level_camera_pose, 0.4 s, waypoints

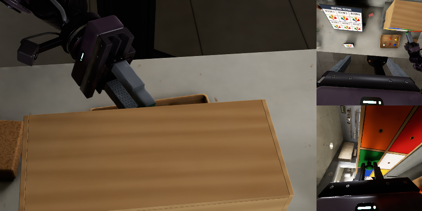R -3 541 408, 59 15 -79, -29 95 -4, 23. L 256 270 533, 0 100 0, -99 0 -11, 110. Camera 754, 3 79 61, 100 -4 0
R499635352559515421471595496023 L564568383500600500401500489110

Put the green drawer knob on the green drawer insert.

R499636352561499421501600500000
